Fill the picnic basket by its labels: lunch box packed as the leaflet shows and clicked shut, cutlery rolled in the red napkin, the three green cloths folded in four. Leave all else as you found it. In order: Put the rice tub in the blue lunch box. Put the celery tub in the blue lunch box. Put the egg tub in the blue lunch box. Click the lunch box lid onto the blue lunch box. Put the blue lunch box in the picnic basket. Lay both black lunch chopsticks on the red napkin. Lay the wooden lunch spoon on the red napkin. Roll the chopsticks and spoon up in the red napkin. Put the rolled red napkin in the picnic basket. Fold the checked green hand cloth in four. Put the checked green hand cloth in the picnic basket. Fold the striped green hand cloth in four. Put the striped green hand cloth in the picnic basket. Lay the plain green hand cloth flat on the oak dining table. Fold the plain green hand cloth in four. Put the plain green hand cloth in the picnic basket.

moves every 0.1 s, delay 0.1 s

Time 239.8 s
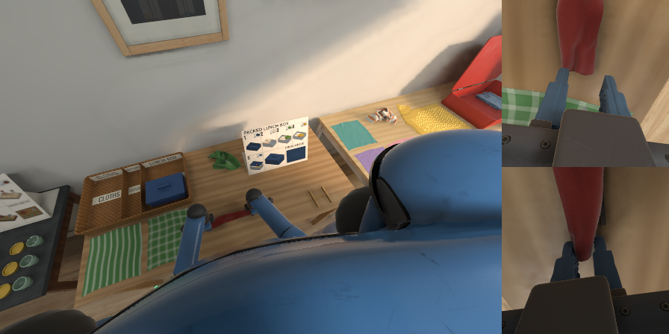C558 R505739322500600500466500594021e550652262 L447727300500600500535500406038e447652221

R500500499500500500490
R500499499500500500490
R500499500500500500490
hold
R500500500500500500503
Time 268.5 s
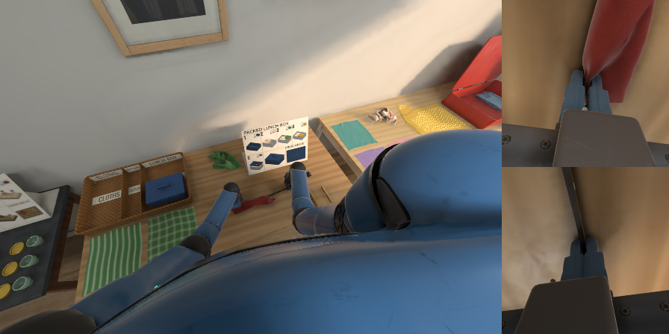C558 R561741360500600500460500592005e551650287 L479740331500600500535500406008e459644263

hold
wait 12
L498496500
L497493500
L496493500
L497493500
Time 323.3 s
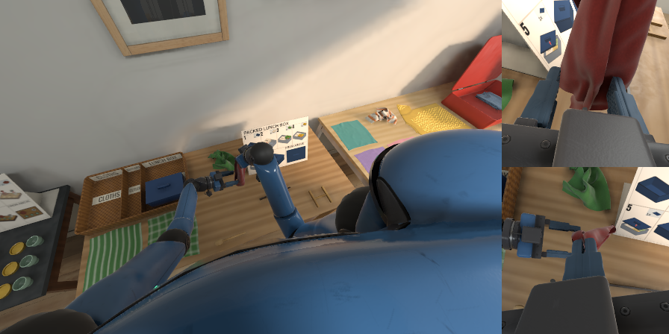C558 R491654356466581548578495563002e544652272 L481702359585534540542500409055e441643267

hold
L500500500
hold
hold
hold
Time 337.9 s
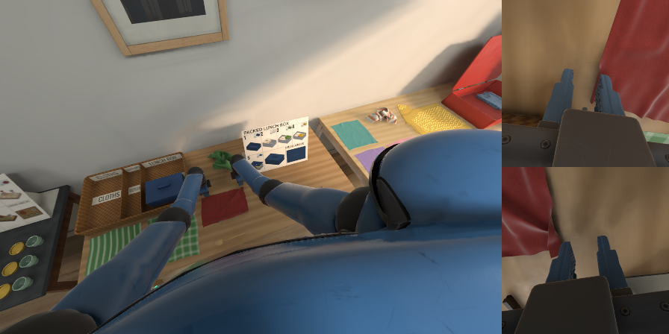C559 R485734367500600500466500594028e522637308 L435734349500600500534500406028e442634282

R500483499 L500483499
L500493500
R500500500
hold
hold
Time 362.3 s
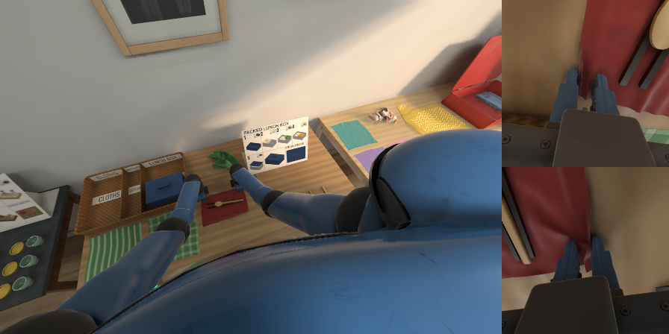C558 R485741357500600500474500596017e524642300 L432741342500600500530500404019e441638275

R500499500500500500490 L500499500500500500490
R500499500500500500490 L500499500500500500490
R500500499500500500490 L500500500500500500505
hold
R500500500500500500504
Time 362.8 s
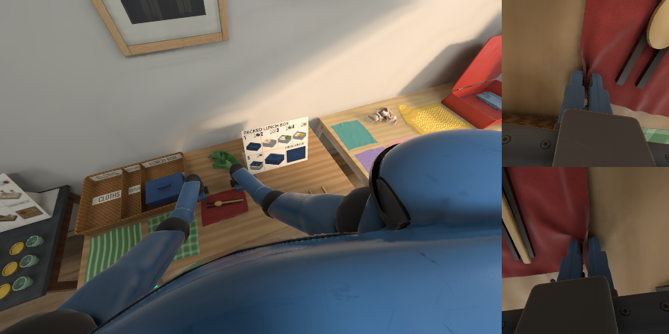C558 R485740357500600500474500596011e524642300 L432740342500600500530500404014e441638275

hold
hold
hold
hold
hold
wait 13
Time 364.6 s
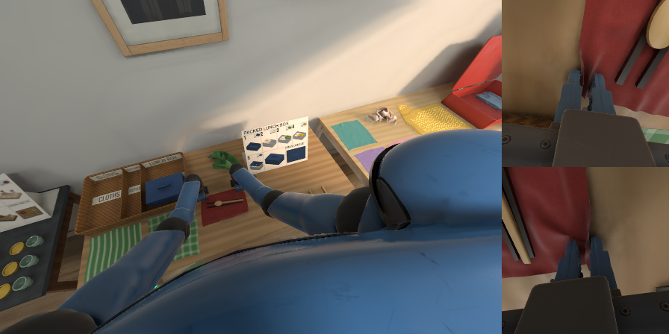C558 R485740357500600500474500596015e524642300 L432740342500600500530500404014e441638275

hold
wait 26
R500499500500500501493 L500500500500500500493
L500500500500500500493
L500499500500500500493
hold
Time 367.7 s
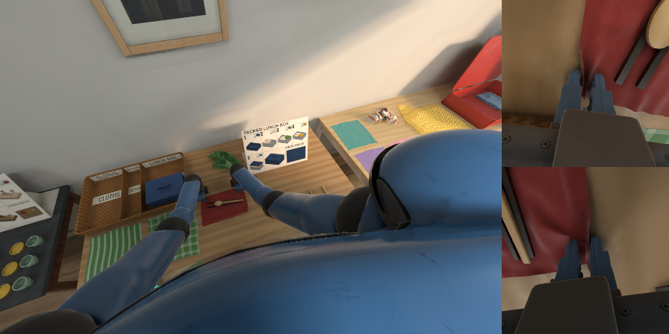C558 R485740357500600500474500596015e524642300 L432741342500600500530500404014e441638275

hold
R500500500500500499504 L500501499500500500503
R500500500500500499495 L501501499500500500495
hold
hold
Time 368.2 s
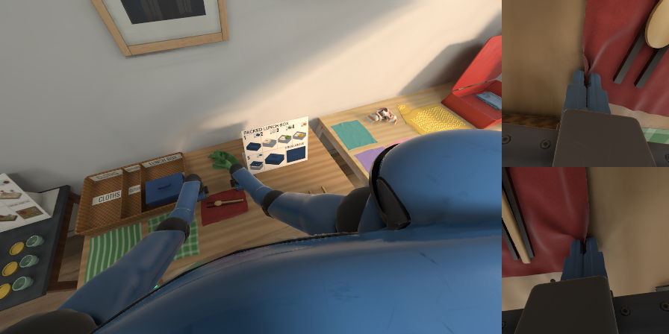C558 R485740357500600500474500596005e524642300 L432740342500600500530500404006e441638275

hold
L500500500
hold
hold
hold
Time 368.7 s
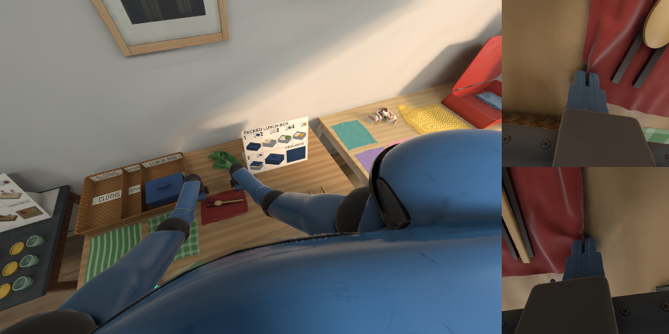C558 R484740357500600500474500596002e524642300 L432740342500600500530500404002e441638275

R501493497503501501500 L500496497503501500500
R501485493506501502500 L501491495506501501500
R502483490507501501500 L502489493507501501500
R503485488507501501500 L502488491507501501500
R504489486509501502500 L502491489509501502500
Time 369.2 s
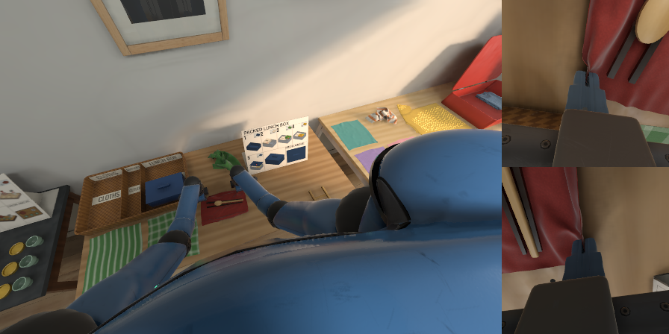C559 R485735354499600507475493597002e530647290 L432737340499600507528507404002e443644264

R504493484510502502500 L502494489511502503500
R504497483511502502500 L503496488511502503500
R503499483511501503500 L503497488511502502500
R503502483509500502500 L502499488509502502500
R504505484507500502500 L502501488507501502500
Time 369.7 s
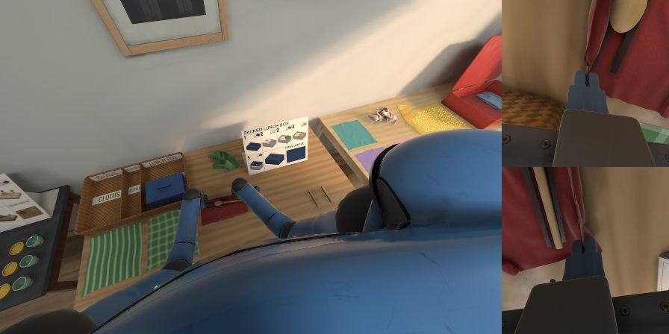C558 R487732346495597525478474594002e541652273 L434734334495597526524526407002e446651243

R503507486507501502500 L503503489507501502500
R503508487508501502500 L503505489508501502500
R503508488507501502500 L502505490507501501500
R502508488506501502500 L502504491506501501500
R501505492 L501503494
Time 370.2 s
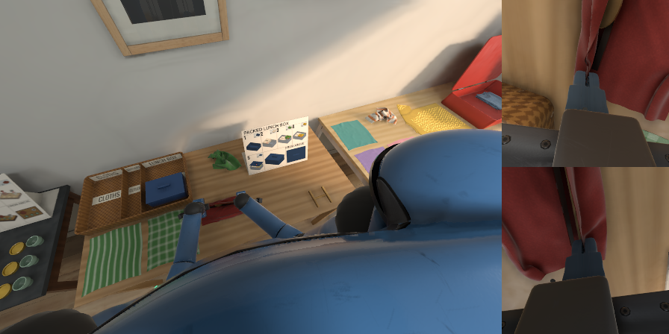C558 R489736338492592539481461590002e548653265 L435735327493592539521539411002e447652230

hold
hold
hold
hold
L500499499
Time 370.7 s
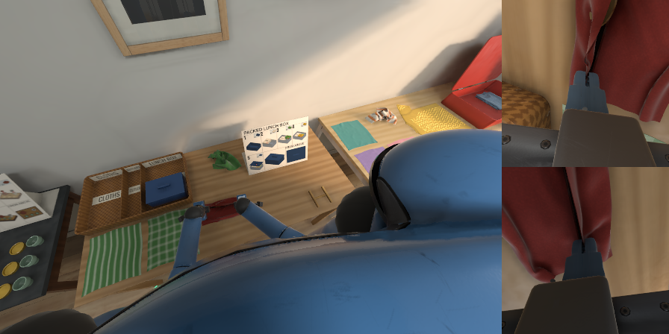C558 R489737336492591541481458589002e550653263 L435736326492591541521542412002e447653228

R500500500500500500510 L500499499500500500510
R500500500500500500508 L500500499500500500507
R501500499500500500517 L500501498500500500517
L500501497
R500500499500500500516 L500501497
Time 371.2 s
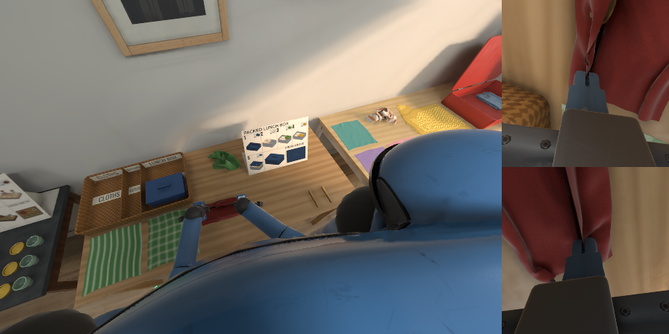C558 R489737336492591541481458589003e550653264 L435736326492591541521542412006e447653228

R501500496499500499500 L501501494498500500500
R502499492496500499511 L503501489496500499500
R501498491494500499500 L503500487495500499500
R502497492494499499504 L503500487494500499505
R502494492493498498500 L503496488493499498500
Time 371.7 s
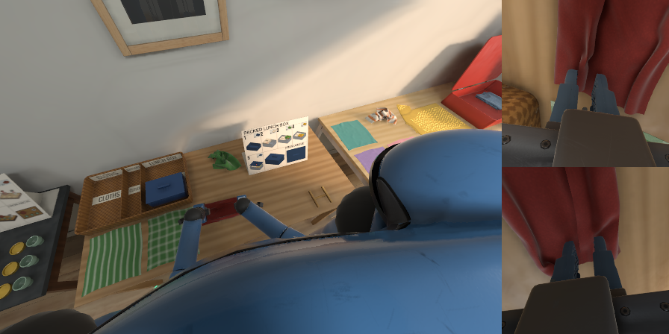C558 R490737333493593536481463591021e550653263 L436737321493593537521537410019e448653226

R502490492491497497504 L503491488491497498504
R501488493489496497500 L503488488489496497500
R502487492489496497500 L503487488489497497500
R502490492491496497500 L502490489490497498500
R502495493492497498504 L502494490492497498504
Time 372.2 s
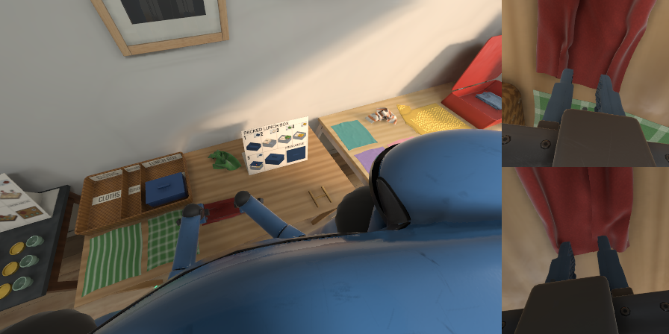C558 R491731328496598518473482595029e549653264 L438731313496598518527518406028e448653226

R502497493492497498500 L503496488492497498500
R503497492492497498500 L504496486492497498500
R503497491492497498500 L504496487492497498500
R503497493493497498500 L503496489493497498500
R502498496496498499500 L502497493495498499500
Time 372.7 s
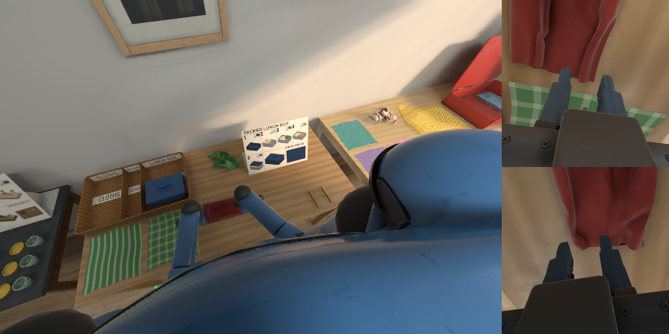C558 R492729324499600502467497594033e547653266 L440729307499600503533503406032e447653227

hold
R500499499
hold
R500500500
R500504500 L499504501
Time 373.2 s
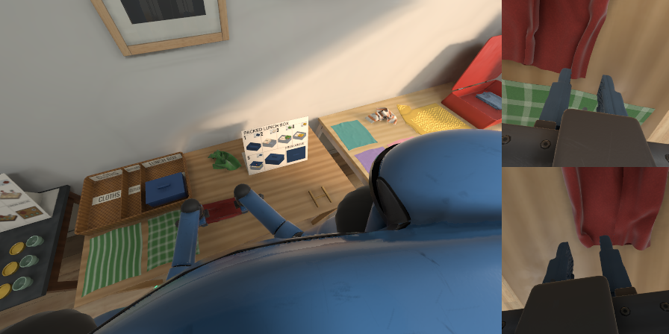C558 R493729323500600500466500594033e547653266 L440729305500600500535500406032e447653228

R500509500 L499509502500500500497
R500513501 L499513503
R500515501 L498515504
R500516500 L498516504
R500517500500500500497 L499516503501500500497
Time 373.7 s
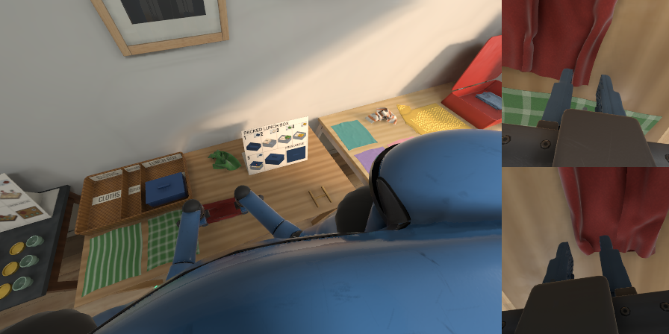C558 R493734323500600500466500594033e546652268 L439734307500600500534500406029e447652231

R500515500 L499514503
R500511500 L499512502
R500506500 L499507501
R500502500
hold
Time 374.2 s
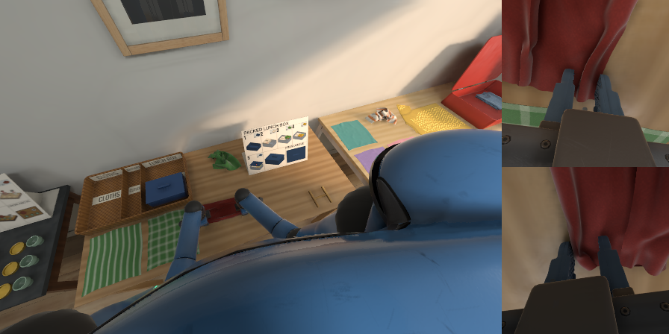C558 R492741323500600500466500594030e544652270 L439741308500600500534500406026e447652234

hold
hold
hold
R500501500499500500495 L500502499499500500492
hold
L500502500500500500500
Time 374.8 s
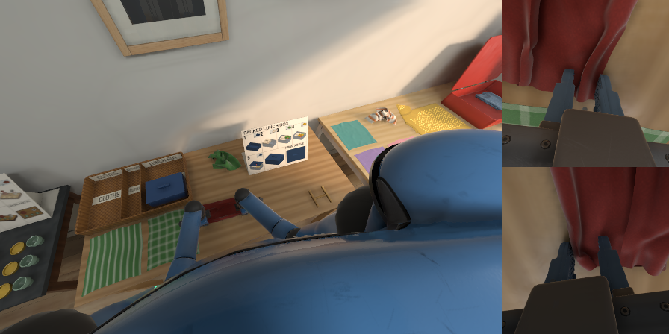C558 R492741324500600500466500594030e544652270 L439741309500600500534500406026e446652235

hold
R500501500500500500497 L500502499
R500501499500500500490
hold
R500501499499500500509
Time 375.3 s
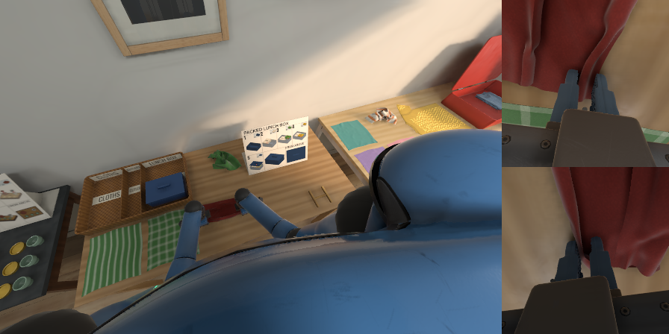C558 R492741323500600500466500594015e544652270 L439741309500600500534500406019e447652235

L500502499500500500503
R501501500
hold
hold
R500501500500500500491 L500502499499500500496
